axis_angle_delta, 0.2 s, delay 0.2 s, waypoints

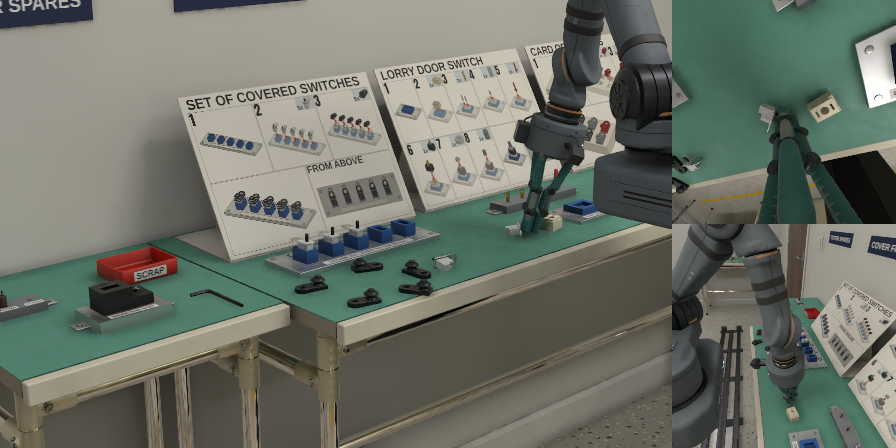R 355 68 18, 17 17 -97, 28 -95 -12, 7. Base. Camera -892 1603 601, 73 -63 -28, -66 -75 -2

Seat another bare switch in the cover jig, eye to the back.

position: 0.1 0.2 0.8; gripper: 0.0
base: 0.0 0.0 0.0
